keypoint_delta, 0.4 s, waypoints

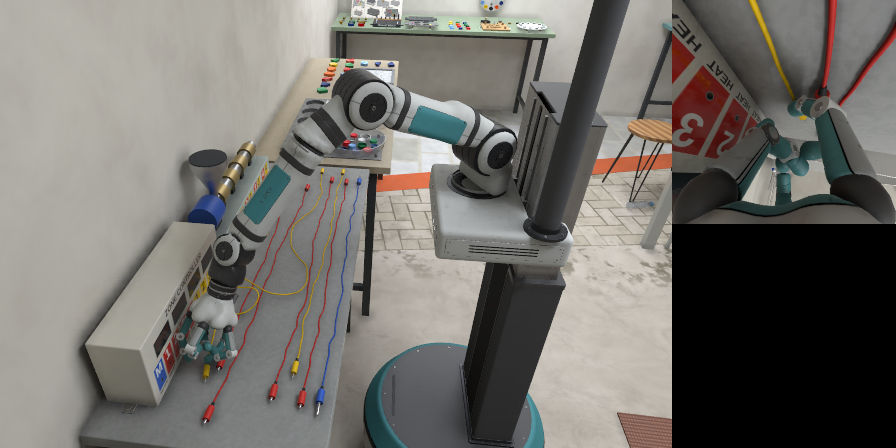R -292 838 724, -32 85 -42, 41 -27 -87, 38, tips 0 28 100, 20 -6 147, 16 22 107, -16 21 108, -20 -6 146. Base. Camera 872, 0 56 83, 100 0 0

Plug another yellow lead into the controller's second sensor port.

R501502480499501504502498496t500500501i500499501m500500500r500500500l500500500 B500499500
